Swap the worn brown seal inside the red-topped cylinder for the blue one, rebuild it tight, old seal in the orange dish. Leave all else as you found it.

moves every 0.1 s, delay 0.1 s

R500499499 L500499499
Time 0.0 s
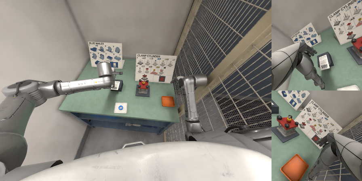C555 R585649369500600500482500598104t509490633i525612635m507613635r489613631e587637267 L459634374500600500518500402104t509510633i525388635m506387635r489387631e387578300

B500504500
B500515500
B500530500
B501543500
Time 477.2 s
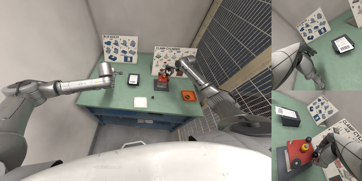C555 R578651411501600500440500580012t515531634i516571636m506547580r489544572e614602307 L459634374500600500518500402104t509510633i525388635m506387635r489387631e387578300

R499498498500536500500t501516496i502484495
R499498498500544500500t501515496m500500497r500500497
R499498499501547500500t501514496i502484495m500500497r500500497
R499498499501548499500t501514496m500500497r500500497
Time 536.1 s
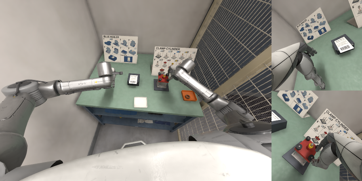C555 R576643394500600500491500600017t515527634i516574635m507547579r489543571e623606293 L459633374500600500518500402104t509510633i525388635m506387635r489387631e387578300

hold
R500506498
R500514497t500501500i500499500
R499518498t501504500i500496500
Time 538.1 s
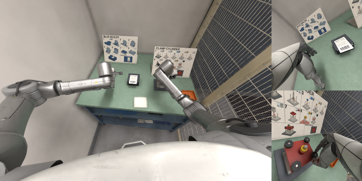C555 R576651393500600500586500551012t515531634i518571635m507547576r489544568e589622301 L459633374500600500518500402104t509510633i525388635m506387635r489387631e387578300

hold
R500499500
R500499500
hold
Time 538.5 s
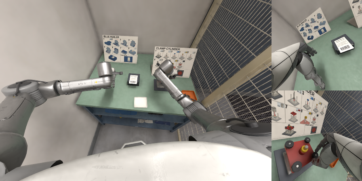C555 R576651394500600500586500551013t515530634i518571635m507547576r489544568e590622301 L459634374500600500518500402104t509510633i525388635m506387635r489387631e387578300

hold
hold
hold
hold
hold
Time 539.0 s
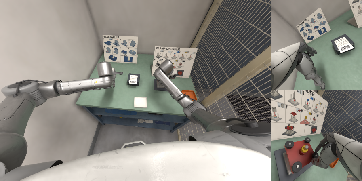C555 R576651394500600500586500551013t515530634i518571635m507547576r489544568e589622302 L459634374500600500518500402104t509510633i525388635m506387635r489387631e387578300

hold
hold
hold
hold
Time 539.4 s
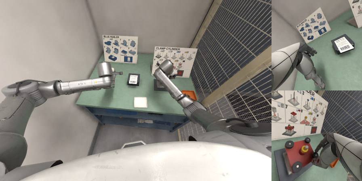C555 R576651394500600500586500551013t515530634i518571635m507547576r489544568e589622302 L459634374500600500518500402104t509510633i525388635m506387635r489387631e387578300

hold
hold
hold
hold
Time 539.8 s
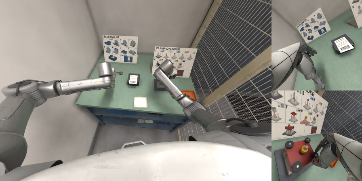C555 R576651394500600500586500551013t515530634i518571635m507547576r489544568e589622302 L459634374500600500518500402104t509510633i525388635m506387635r489387631e387578300

hold
hold
R500490499
R499482499
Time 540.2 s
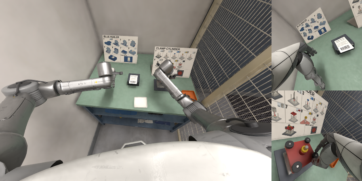C555 R576651394500600500586500551013t515530634i518571635m507547576r489544568e589622302 L459634374500600500518500402104t509510633i525388635m506387635r489387631e387578300

R498478501500495500500t500499500e506492508
R496480503500489500500t500498500i499502500m500500502r500500502
R494483506500484500500i499502501m500500503
R493485508500482500500t500498501i499502501r500500502
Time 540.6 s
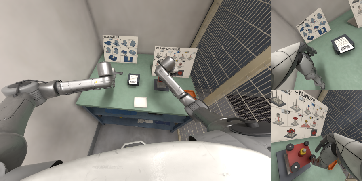C555 R575643395500600500582500557014t515529634i518571635m507547577r489544569e592619303 L459634374500600500518500402104t509510633i525388635m506387635r489387631e388578300

R492488508500481500500m499500502
R493490507500481500500i499501500
R493492507500480501500
R493492507500480501500
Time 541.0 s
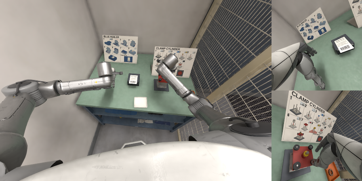C555 R572639398501600499563500577017t515527634i517574636m507547580r489544571e597616304 L459634374500600500518500402104t509510633i525388635m506387635r489387631e387578300

R493493507501480501500e514491502
R493494507501480501500e514490502
R493495507500481501500e512490503
R493496507500481501500
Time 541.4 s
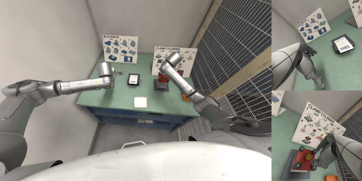C555 R569636402500600500538500593017t515527635i516574635m506547580r489544571e603613305 L459633374500600500518500402104t509510633i525388635m506387635r489387631e387578300

R493496507501481500500
R492497507501480501500
R492498507500480501500
R493499508500480501500
